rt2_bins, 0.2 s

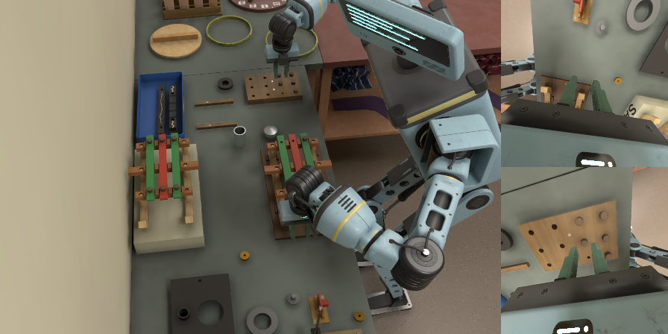R 391 -417 63, 0 -1 -100, -100 0 0, 25. L 454 322 168, 0 0 -100, 100 0 0, 28. Base. Camera 661 1140 1459, -6 -63 -77, -99 12 -2

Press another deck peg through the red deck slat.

0 128 128 118 128 128 128 196 128 128 128 128 128 128 190 128 128 128
